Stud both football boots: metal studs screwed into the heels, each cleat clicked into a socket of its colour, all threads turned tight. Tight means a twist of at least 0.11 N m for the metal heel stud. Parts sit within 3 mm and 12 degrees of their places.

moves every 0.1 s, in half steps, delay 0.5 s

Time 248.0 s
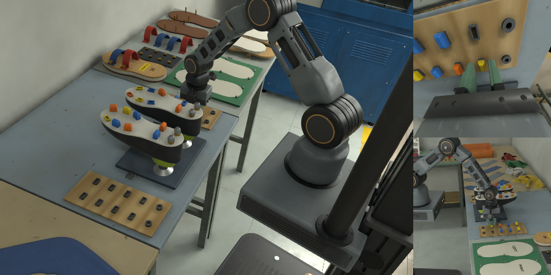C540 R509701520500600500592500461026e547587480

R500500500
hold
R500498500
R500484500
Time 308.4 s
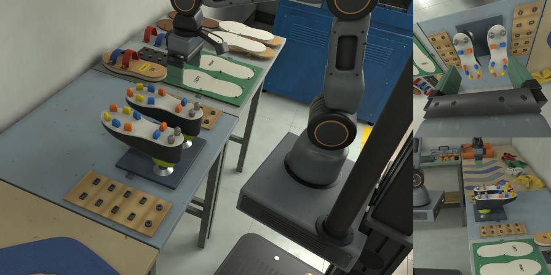C540 R498628464500600499461499408094e577559440

hold
hold
hold
hold
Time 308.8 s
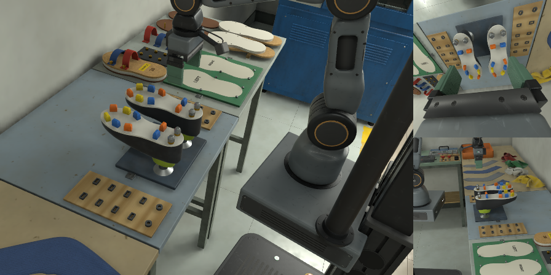C540 R498628464500600499461499408094e577559440

done
